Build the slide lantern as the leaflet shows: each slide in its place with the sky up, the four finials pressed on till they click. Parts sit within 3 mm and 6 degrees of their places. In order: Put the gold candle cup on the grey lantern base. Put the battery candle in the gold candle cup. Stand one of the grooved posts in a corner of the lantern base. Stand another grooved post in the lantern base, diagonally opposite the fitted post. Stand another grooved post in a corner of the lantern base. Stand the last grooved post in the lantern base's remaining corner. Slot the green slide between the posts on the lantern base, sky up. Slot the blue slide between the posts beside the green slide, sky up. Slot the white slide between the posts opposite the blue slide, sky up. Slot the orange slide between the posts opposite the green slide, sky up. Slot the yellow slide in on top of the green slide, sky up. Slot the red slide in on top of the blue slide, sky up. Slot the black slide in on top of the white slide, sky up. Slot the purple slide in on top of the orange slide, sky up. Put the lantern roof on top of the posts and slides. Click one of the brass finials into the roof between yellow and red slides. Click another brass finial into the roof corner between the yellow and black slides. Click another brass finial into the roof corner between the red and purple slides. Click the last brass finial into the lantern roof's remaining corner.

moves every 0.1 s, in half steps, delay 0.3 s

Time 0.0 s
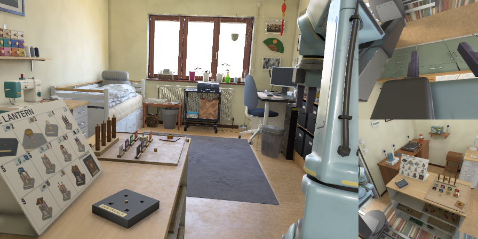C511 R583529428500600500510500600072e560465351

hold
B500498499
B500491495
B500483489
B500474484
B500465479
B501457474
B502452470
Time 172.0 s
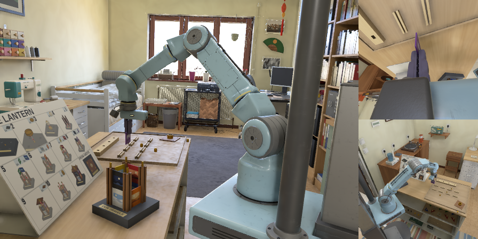C511 R453575536499600501598501478002e519484514

R521474397499510498500
R521474397497510499500e518460448
R523474401498508501500e521464451
R524474398500508500500e519464445
R523476396500510500500
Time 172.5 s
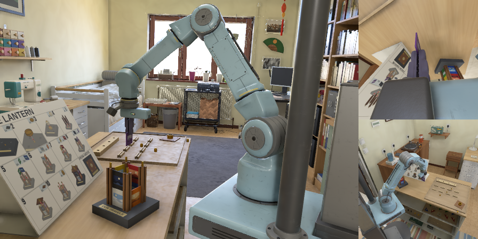C511 R458568508500600501595500470002e523469498

R522476399499510498500
R523474401499508498500
R523474396498508501500
R523476396498510501500
R524476398500510500500
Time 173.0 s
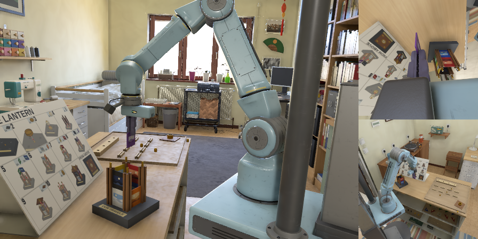C511 R465560477500600501592500461002e530458479

R522476399500508500500
R523480396499508498500
R521488401499510498500
R518502415498510501500
R518512431498508501500e490504485
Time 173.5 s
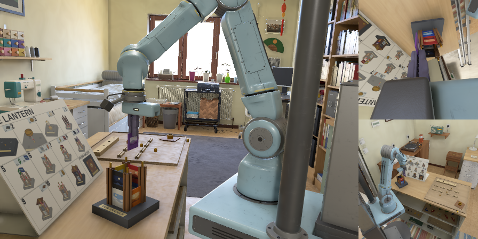C511 R471554451500600501589501454002e534454467

R510520460500506500500e483506496
R503522481500506500500
R501516491
hold
R501502502
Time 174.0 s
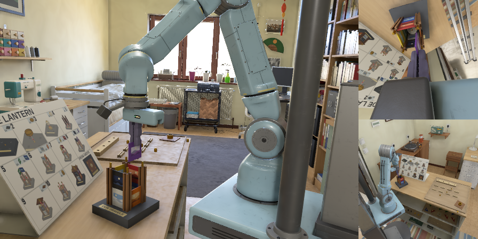C511 R474556433500600500585500447002e533454461

hold
hold
hold
R500510500
R500518500
R500520500
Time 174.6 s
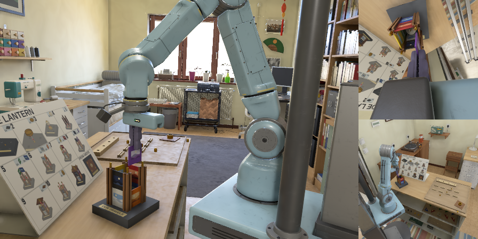C511 R475558433500600500584500446002e531455461

R500516500
R500514500
R500514500
hold
hold
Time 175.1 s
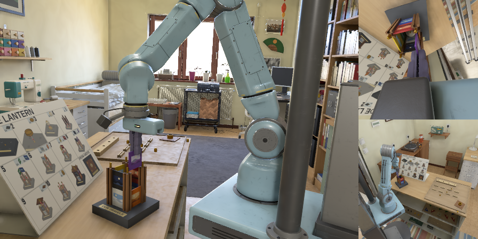C511 R475562433500600500584500446002e529456461

hold
R500512500
R500526500
R500536500
R500540500
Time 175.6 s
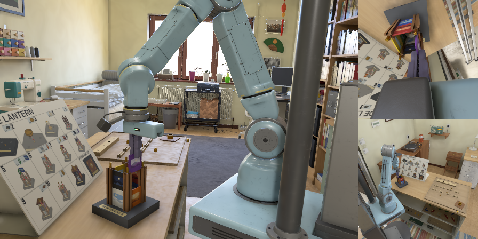C511 R475563433500600500584500446002e527456461

R500536500
R500530500
R500520500
R500514500
hold
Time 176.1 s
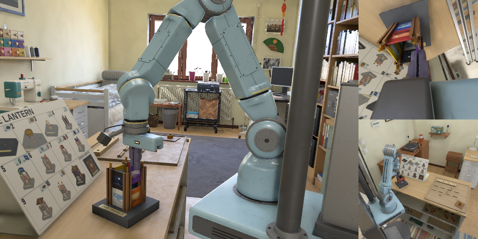C511 R475573433500600500584500446002e520459461

R500502500
hold
hold
R500500500500500500510
R500500500500500500507
hold
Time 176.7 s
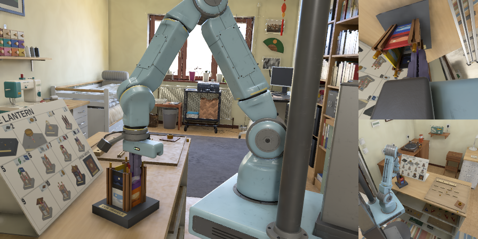C511 R475576433500600500584500446002e518461461

hold
R498492501
R498474501
R500458504500500500533
R503448512e542480513
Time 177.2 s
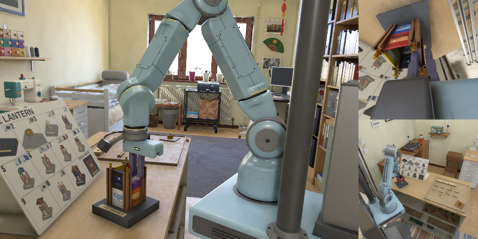C511 R475576433500600500584500446013e518461461

R503456535500498500500
R503476568500494500500
R506494592502490499500
R507504605502488499500
R506508607504486499500
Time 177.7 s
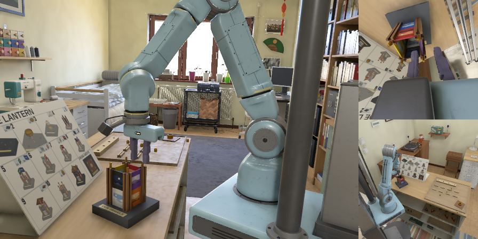C511 R475565436500600500584500446036e527457463

R508512611503484497500
R508514611503482497500e507508549
R508514611504484499500e507510551
R507514609504484499500e507512549
R507516609504484499500e507514549
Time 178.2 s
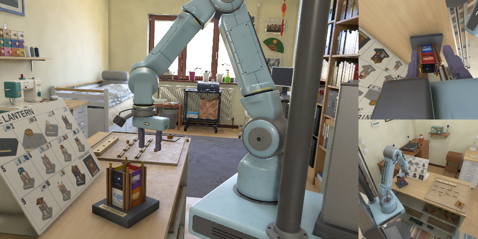C511 R477566464501600502590500457046e533456472

R506516607504484499500e505514550
R507514609503484501500e505516552
R507514609503484501500e506518553
R508514611504484499500e507522555
R507514609504484499500e507526555
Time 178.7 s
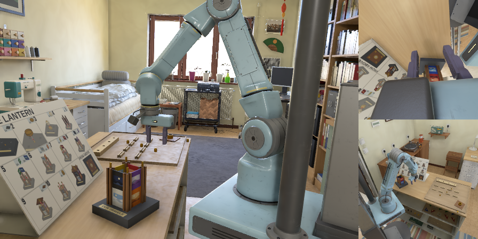C511 R479570494502600505596500472046e534459487

R506514607504484500500e509528555
R505514610504484500500
R505514610504484500500
R507514609504484500500
R508514611503484501500
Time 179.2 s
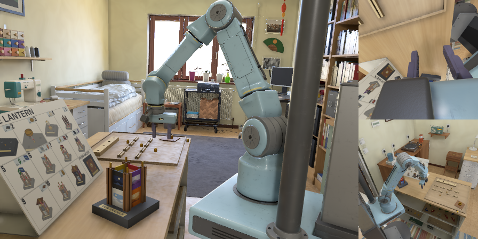C511 R482574524501600507599500488046e537466502

R505514610502484499500
R505514610504484499500e513546559
R506514607504484500500
R507514609503484501500
R505514610503484501500
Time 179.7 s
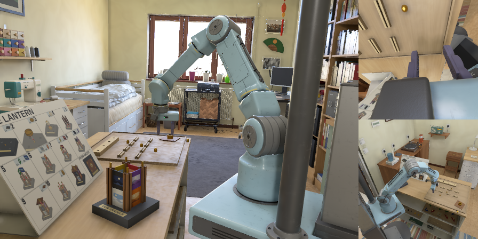C511 R484578555500600510600500503046e539476517

R505514610505484502500
R507514609505484502500
R505514610503484501500
R503516606503484501500
R504518602504486500500
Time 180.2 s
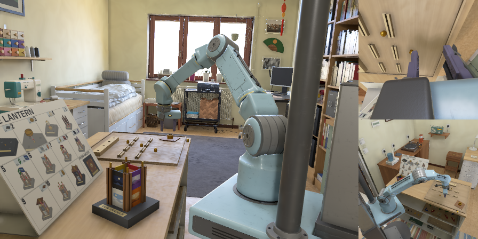C511 R486582585498599513598500519046e542491532

R505518593505486502500
R500520582503484503500
R501524566503484501500
R498526539503488501500
R499520520503492501500
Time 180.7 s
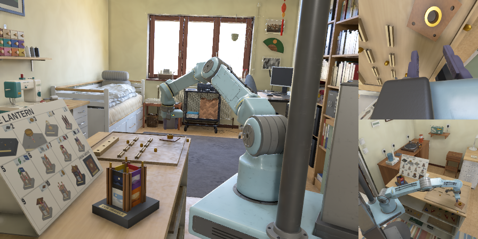C511 R489587615495599515594500535046e538517545

R499510509
hold
hold
hold
R500508500
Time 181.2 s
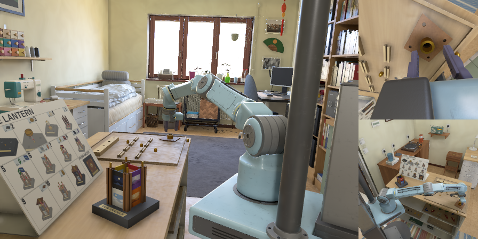C511 R489592623493599515591500542046e535526547

R501518502501502502500
R503528501
R502530499
R500526500
R500520500
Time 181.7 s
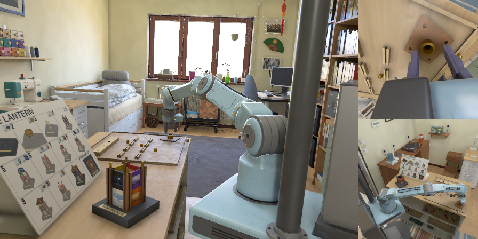C511 R489594623492598516591500541046e535527547

R503514501
R505510502
hold
hold
R500500500500500500460
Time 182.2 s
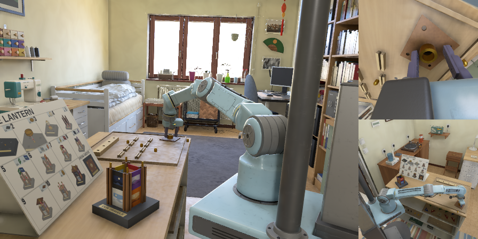C511 R489600623492598516591501541046e536530548

R500500500500500500460
R500500500500500500460
R500500500500500500464
hold
hold
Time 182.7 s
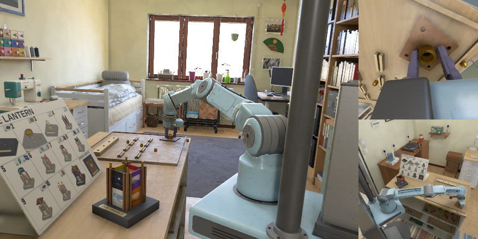C511 R490601623492598516591501541031e536530548

hold
hold
R499484498e511492500
R498466490
R497460467
R493464440
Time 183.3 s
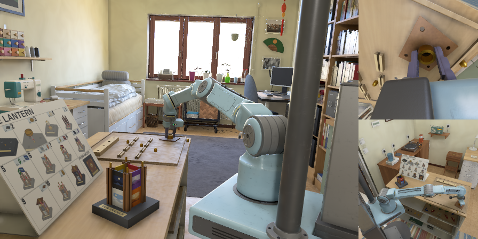C511 R489600623492598516591500541030e536530548

R492466419499502498500
R489470403499504498500
R486476394
R487478391500504500500
R488478389e506424455
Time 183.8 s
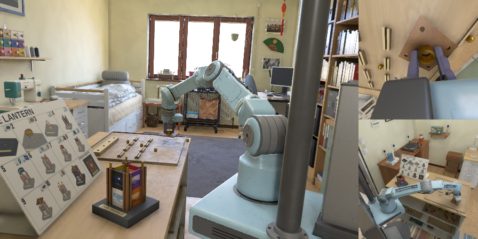C511 R488591609493598516592500540030e541513545

R486478389499502498500e501434454
R487480391499504498500
R484480390
R488480393500504500500
R487478391
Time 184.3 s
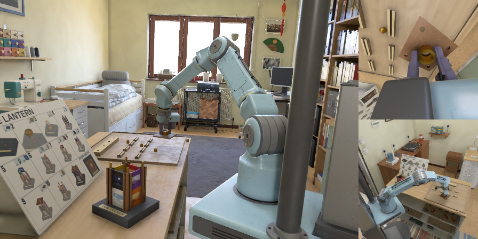C511 R484585579493598517593500537030e543491533

R485478392498502501500
R486480394498504501500e487458447
R488480393e487462445
R486480389499502498500e485464441
R486480389499504498500e485468439
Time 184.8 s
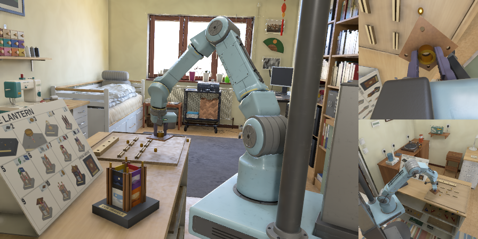C511 R480579550494598517594500534030e539475517

R488480393e487470441
R487480391500504500500e487472441
R485480392
R485480392500502500500
R487478391500504500500
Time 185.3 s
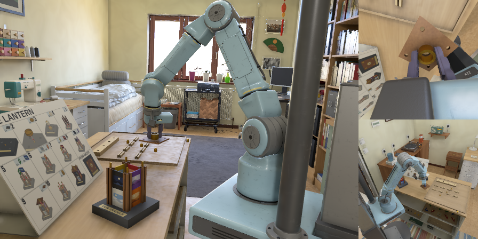C511 R476574520495598517595500531030e535465500

R487478391
R486480394497502499500
R487480391497504499500
R486480389e488494459
R487480391500502500500e487496462
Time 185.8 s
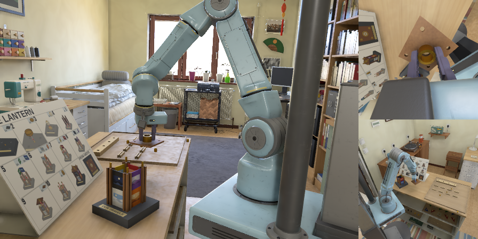C511 R472568490495598517596500528030e532459484

R486480394500504500500e483498464
R487482391
R487484391500502500500
R487490402500504500500
R488496415
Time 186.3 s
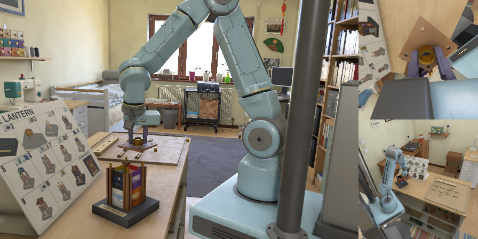C511 R468563460496598517597500524030e528458472

R492506436498502501500
R496512463498502501500
R498512484
R499506492
hold
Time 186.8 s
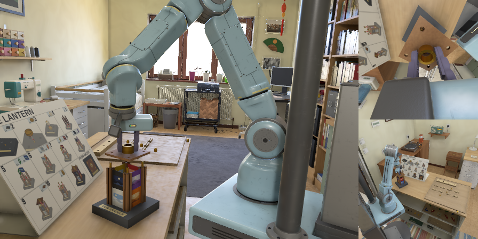C511 R465562438496598517598500522030e521459463

R500500500
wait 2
R500502500
R500508500500502500500
R501518502
R501522502
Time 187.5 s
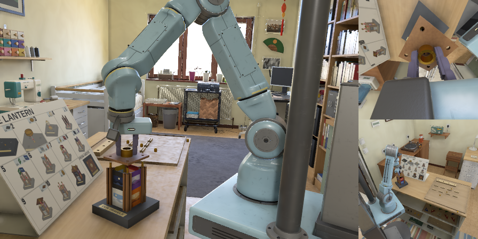C511 R465563436496599517598500522030e519460463

R500522500
R500518500
R500516500
hold
hold
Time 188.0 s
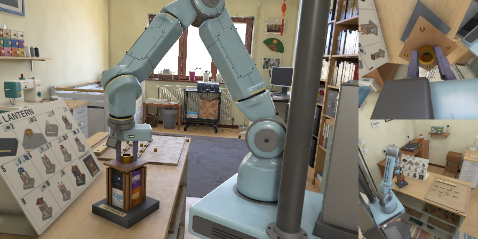C511 R465569436496599517598500521030e515462462

hold
R500500500502500499511
hold
R500500500500500500500
hold
R500492500
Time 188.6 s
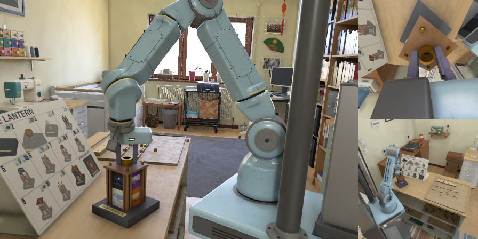C511 R465570436496598517598500521030e515463462

R497478499e511494506
R498466507500500500487e522490511
R501464523
R503474546
R505492573
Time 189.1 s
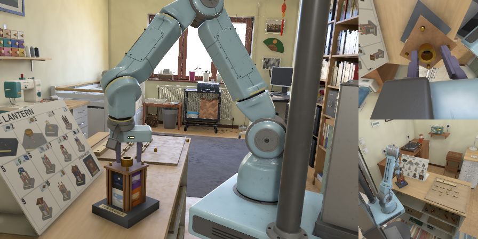C511 R465568436496598517598500521041e516462463

R507506594497502499500
R509516600496502500500
R508520600496502500500
R508522600e509506550
R508522600497500499500
